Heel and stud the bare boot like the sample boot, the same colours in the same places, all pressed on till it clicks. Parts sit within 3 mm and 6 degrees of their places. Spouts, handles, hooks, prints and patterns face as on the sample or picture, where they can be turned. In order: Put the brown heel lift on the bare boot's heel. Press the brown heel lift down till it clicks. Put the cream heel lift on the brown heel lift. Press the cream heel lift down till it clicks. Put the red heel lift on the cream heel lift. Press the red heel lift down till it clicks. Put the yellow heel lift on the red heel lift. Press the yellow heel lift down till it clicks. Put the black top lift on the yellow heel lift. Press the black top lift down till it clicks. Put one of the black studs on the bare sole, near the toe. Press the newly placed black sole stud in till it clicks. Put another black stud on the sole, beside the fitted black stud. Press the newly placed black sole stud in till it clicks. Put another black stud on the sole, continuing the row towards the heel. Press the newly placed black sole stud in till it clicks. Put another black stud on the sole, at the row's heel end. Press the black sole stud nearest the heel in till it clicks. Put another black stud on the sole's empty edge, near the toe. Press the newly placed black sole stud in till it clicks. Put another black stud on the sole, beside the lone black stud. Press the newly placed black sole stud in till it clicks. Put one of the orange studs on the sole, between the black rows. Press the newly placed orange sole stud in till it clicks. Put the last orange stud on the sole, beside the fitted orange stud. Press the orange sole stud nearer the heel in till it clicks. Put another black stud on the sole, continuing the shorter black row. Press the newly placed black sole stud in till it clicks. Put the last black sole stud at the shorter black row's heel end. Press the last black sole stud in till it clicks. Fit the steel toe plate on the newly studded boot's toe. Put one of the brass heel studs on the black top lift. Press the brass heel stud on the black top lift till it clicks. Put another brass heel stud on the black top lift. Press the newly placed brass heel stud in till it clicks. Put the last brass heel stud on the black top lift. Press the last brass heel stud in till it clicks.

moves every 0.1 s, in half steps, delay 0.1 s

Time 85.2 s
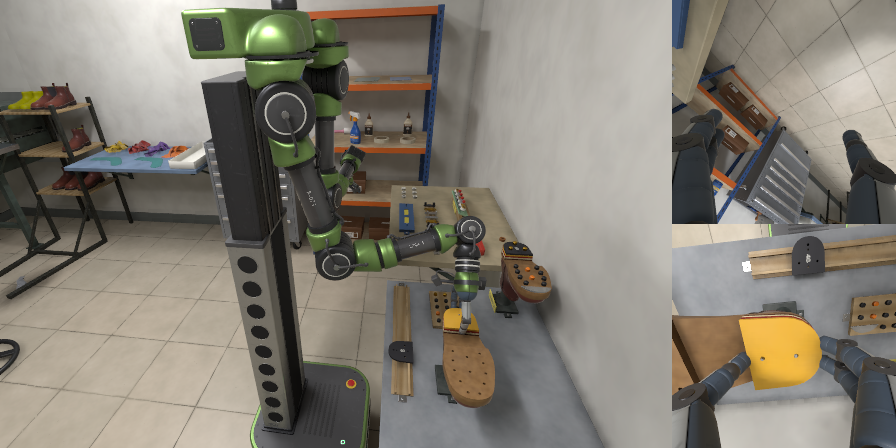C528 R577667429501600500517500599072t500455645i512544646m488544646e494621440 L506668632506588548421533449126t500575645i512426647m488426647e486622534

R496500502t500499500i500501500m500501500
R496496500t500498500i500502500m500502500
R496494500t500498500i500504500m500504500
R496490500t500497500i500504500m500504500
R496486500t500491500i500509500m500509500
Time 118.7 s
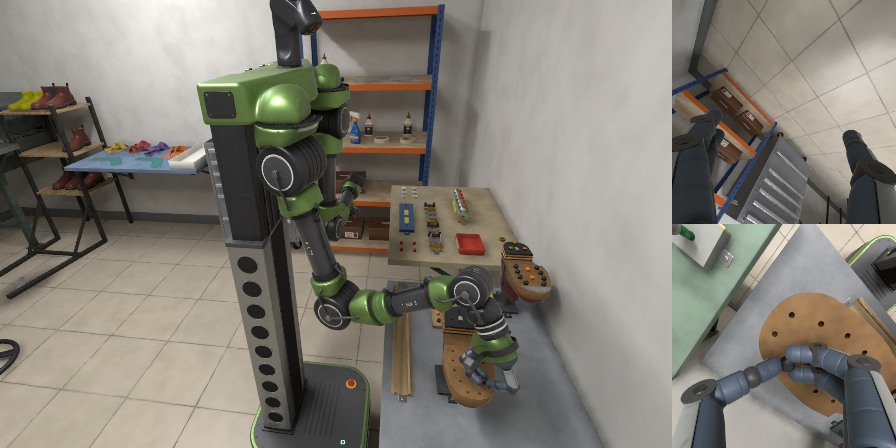C528 R574667377500600500439499579004t500490629i512509630m488511630e495650427 L506698632506588548421533449126t500575645i512426647m488426647e486652534

Rt500498500i500502500m500502501
R498502501t500497500i500503500m500503500
Rt500496500i500505500m500505500
R498498501t500495500i500506500m500505500
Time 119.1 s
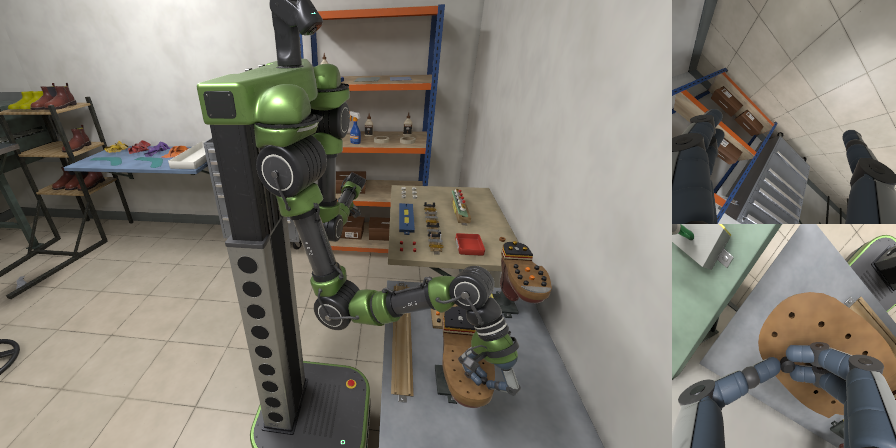C528 R574667377500600500439499579008t500487628i512512630m488514631e495650427 L506698632506588548421533449126t500575645i512426647m488426647e486652534

R498494501t500494501i500505500
R496488502t500493501i500504500m500503500
R494476505507500506500t500494501i500505500m500503500
R488466512514500511500
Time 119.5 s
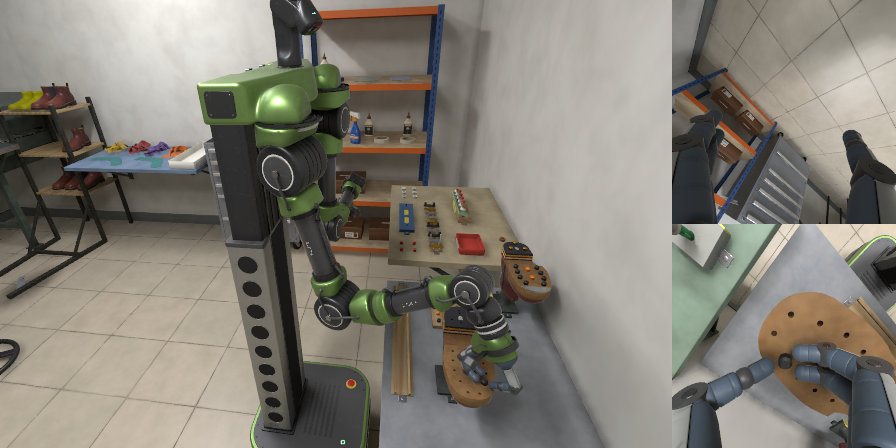C528 R574666378499600501439499579020t500480629i512517630m488518631e496650427 L506698632506588548421533449126t500575645i512426647m488426647e486652534

R482468522524500517500t500499500
R477478526528500522500i500501500
R482492522525500519500
R490500511518500514500
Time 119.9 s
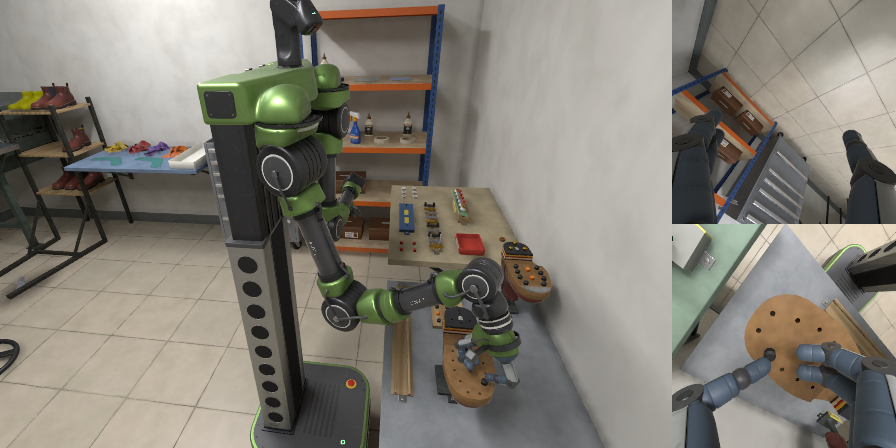C528 R571662382489598515440481578024t500479629i512520630m488519631e501648423 L506698632506588548421533449126t500575645i512426647m488426647e486652534

R495508504511500508500
R497512499
R499522498
R502530495
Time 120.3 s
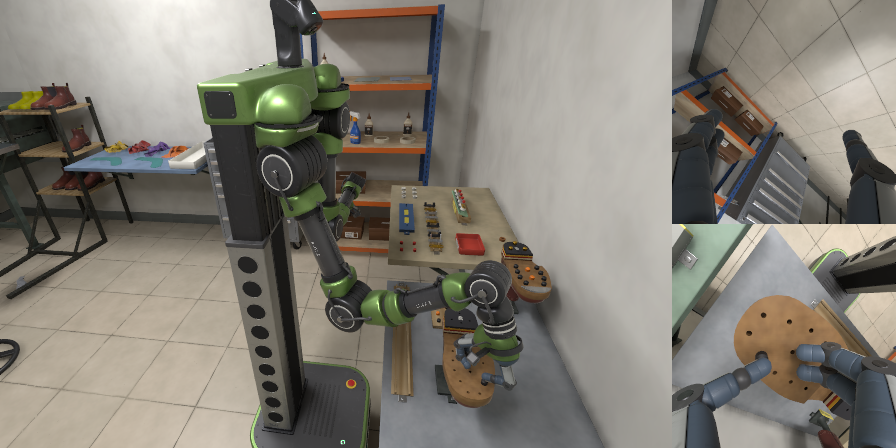C528 R570663382485597519441476577022t500480628i512520630m488519631e502647422 L506698632506588548421533449126t500575645i512426647m488426647e486652534

R502538495
R500542496t500496503
R499538498t500493506
Rt500489509
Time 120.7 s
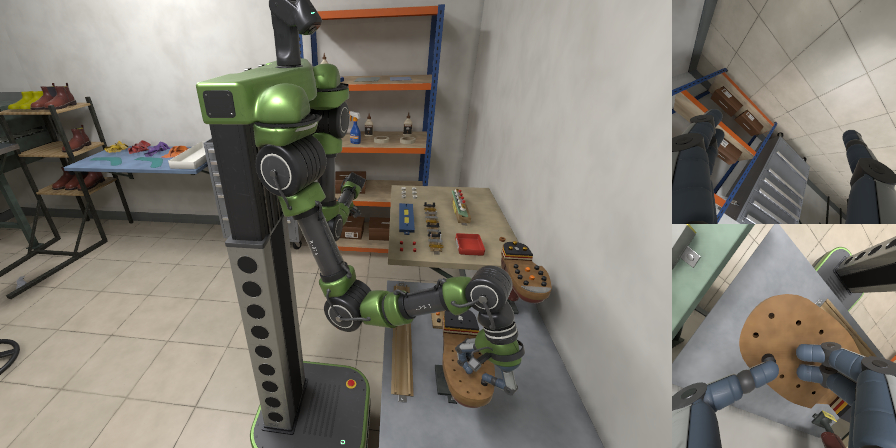C528 R571666381486597518441478577015t500488622i512520630m488519631e502647422 L506698632507588547421533449126t500575645i512426647m488426647e486652534

Rt500486511 L499498498
R494528505t500484512
Rt500481514
Rt500479514
R492518506t500477515
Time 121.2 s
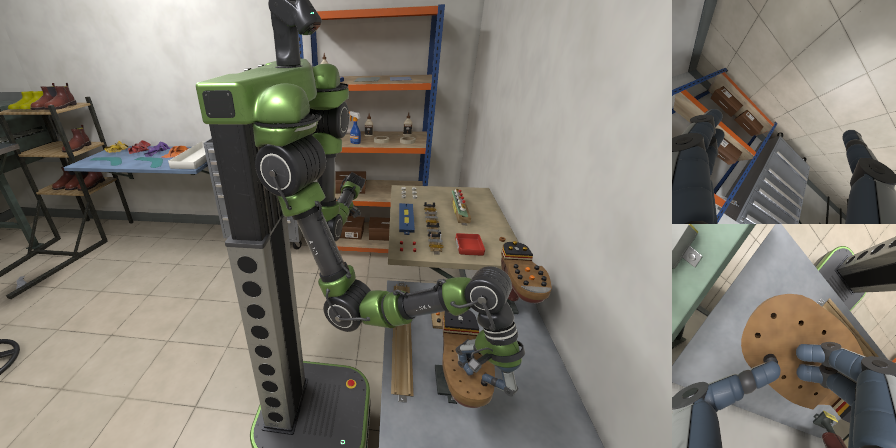C528 R571665381487598517441478578015t500487623i512520630m488519631e502647422 L506699632507588547421533449126t500575645i512426647m488426647e486652534

R491500509t500476514
R490488511497500499500t500476513
R491484509486500489500t500478511
R497484512480500485500t500496503m500499499
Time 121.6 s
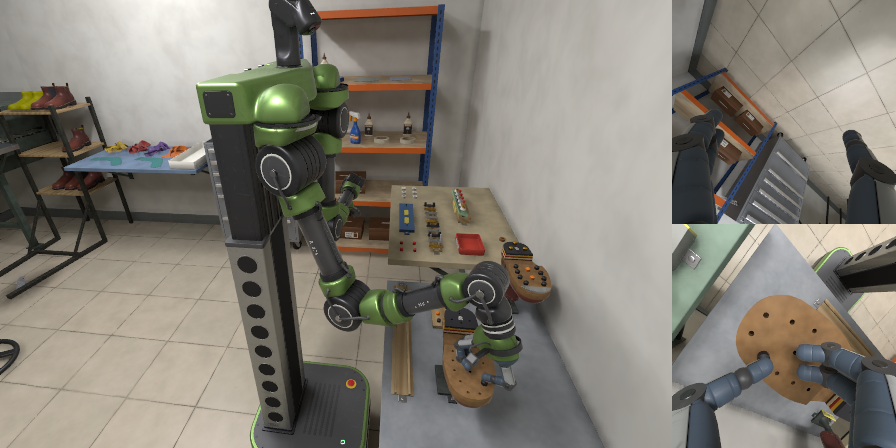C528 R570662382488598515440481578026t500477632i512520630m488519631e501648423 L506698632506588547421533449126t500575645i512426647m488426647e486653534

R505484520485500487500t500505497i500498499m500497498
R516484543492498493500t500511494m500497499
R527486571496496497500
R538490599t500503499i500498501m500499501
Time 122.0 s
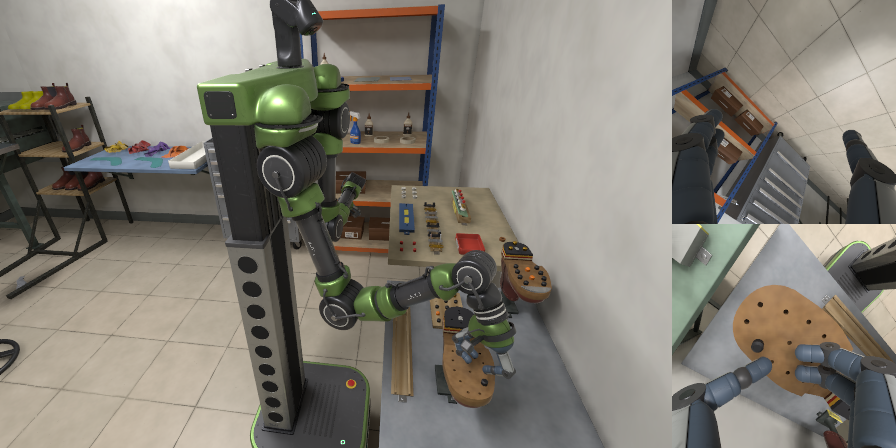C528 R573660388494600508439490579019t500482629i512519630m488517630e499649427 L506698632506588548421533449126t500575645i512426647m488426647e486652534

R545494618499494498500i500499500m500499500
R550496629499494498500i500498501m500500501
R552498633499492498500
R552500633499492498500
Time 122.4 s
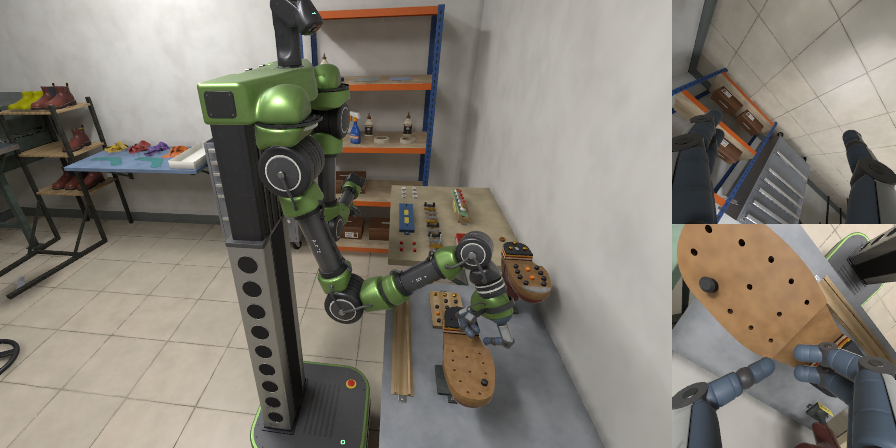C528 R581660408494600506436491577017t500482629i512517630m488517631e502649433 L506698632506588548421533449126t500575645i512426647m488426647e486652534

R552500633499494498500
R552500633498494496500
R553500634498494496500
R548508634498492496500
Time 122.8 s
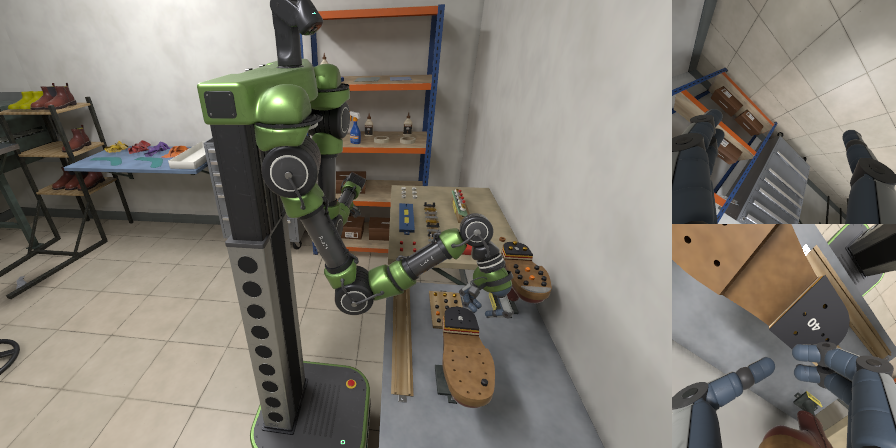C528 R590660430495600505433493574017t500482629i512516631m488517631e507647439 L506698632506588548421533449126t500575645i512426647m488426647e486652534

R546518633
R536532631499492498500
R529544630
R517560625501492497500
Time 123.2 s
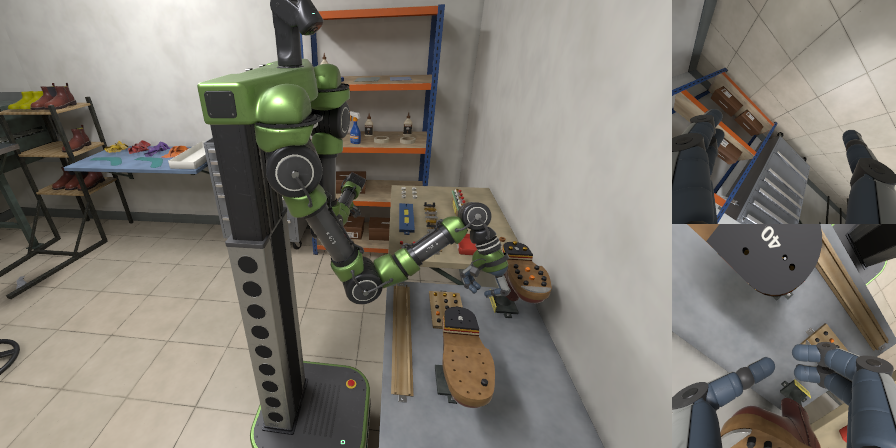C528 R597664452496600503430495572017t500482629i512516631m488517631e511645447 L506698632506588548421533449126t500575645i512426647m488426647e486652534

R510574619500492496500
R502586612
R495592606498494496500
R492596604499494498500
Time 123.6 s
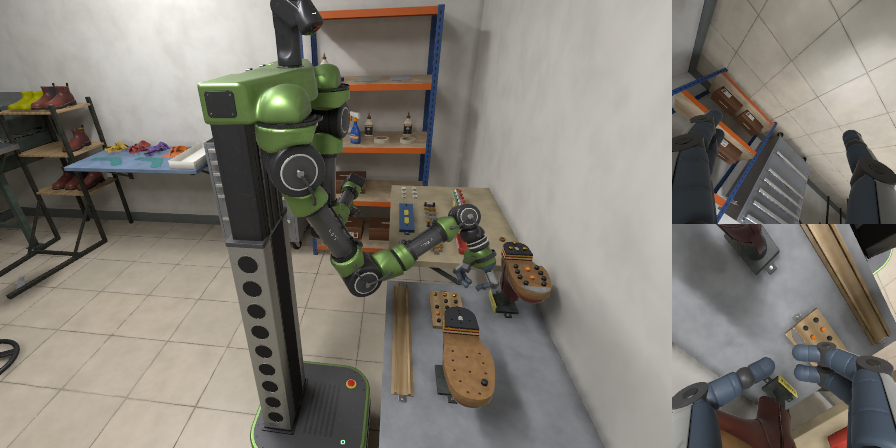C528 R599678472497600503428496569017t500482629i512516631m488517631e510645453 L506698632506588547421533449126t500575645i512426647m488426647e486652534

R491598602499492498500
R491598602499492498500
R491598602498492496500
R491598602
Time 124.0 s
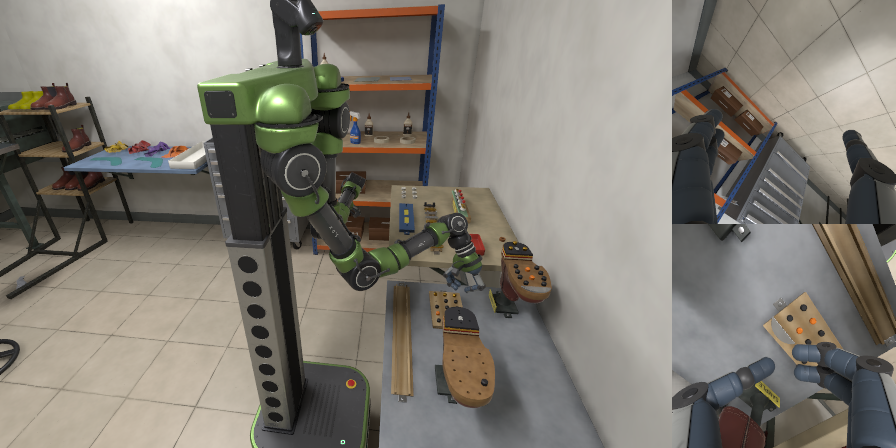C528 R598694489498600501425498566017t500482629i512516631m488517631e510643459 L506698632506588547421533449126t500575645i512426647m488426647e486652534

R492596599500494496500
R491592593501494497500
R491586584501494497500
R492576568499494498500
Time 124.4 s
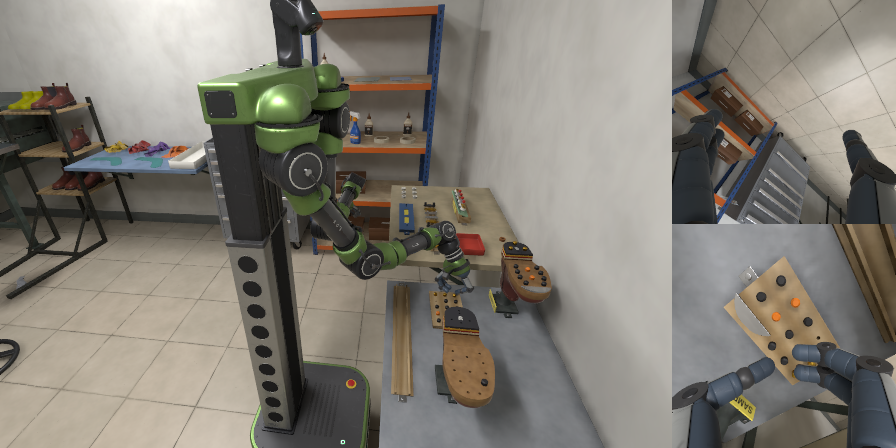C528 R597710505499600500423499563017t500482629i512516631m488517631e513639467 L506698632506588547421533449126t500575645i512426647m488426647e486652534

R494568549
R495556531501496497500
R496544515
R496528506
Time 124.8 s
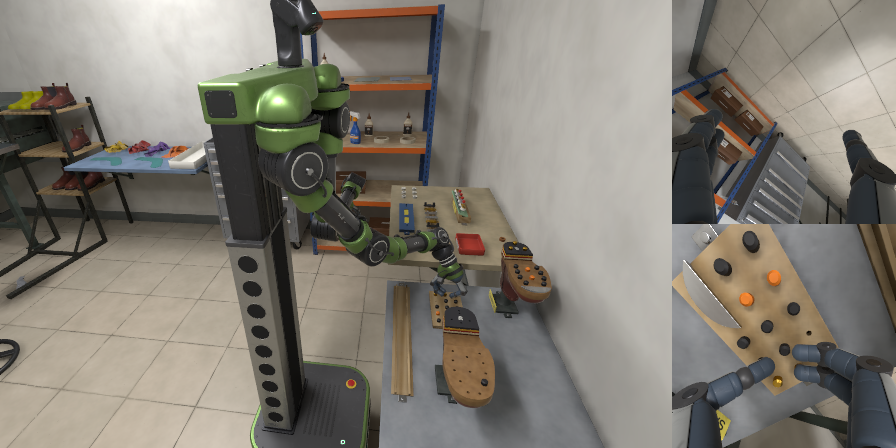C528 R596720512500600500421500561017t500482629i512516631m488517631e518634473 L506698632506588547421533449126t500575645i512426647m488426647e486652534

hold
R497504499500500500500
hold
hold
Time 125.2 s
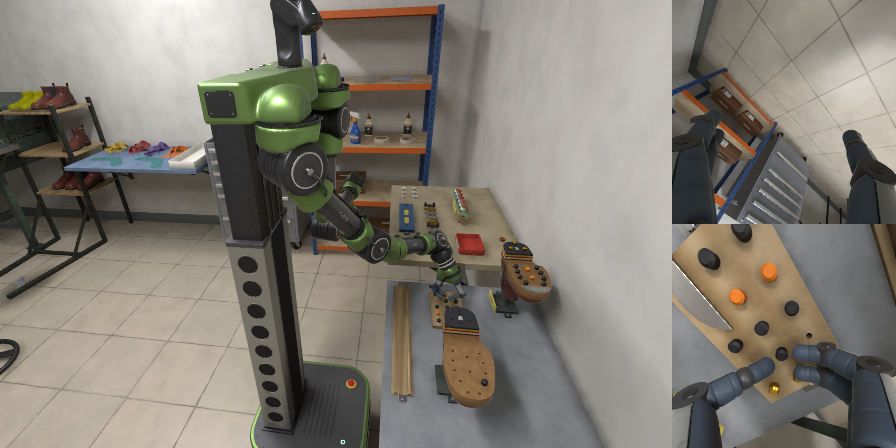C528 R596722512500600500421500561017t500482629i512516631m488517631e518633474 L506698632506588547421533449126t500575645i512426647m488426647e486652534

hold
hold
hold
R498498496
R500498496
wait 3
